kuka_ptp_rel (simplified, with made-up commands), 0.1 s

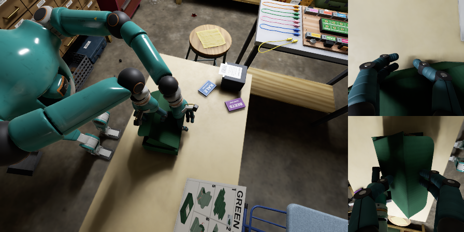R joints 139 42 -102 75 -66 76 55, 599 -33 171, 15 2 -99, -99 -4 -15, 55, tips 0 -36 146, 12 36 146, -12 36 147. L joints 125 32 -107 54 -73 48 -51, 736 17 63, 42 -19 -89, -17 -98 12, 30, tips 0 24 146, 12 -23 146, -12 -23 146. Torso joints 387. Base. Camera 738 -274 769, -9 41 -91, 97 24 0

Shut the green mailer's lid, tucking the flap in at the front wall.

R: PTP_REL {A1 -0.57, A2 -0.21, A3 -0.29, A4 0.02, A5 -0.92, A6 -1.06, A7 0.29}
R: GRIP(53.7)
R: SET_middle({middle_x 0.0, middle_y -1.0, middle_z -0.1})
L: PTP_REL {A1 -0.02, A2 -0.03, A3 0.01, A4 -0.06, A5 0.02, A6 0.01, A7 -0.04}
L: GRIP(30.6)
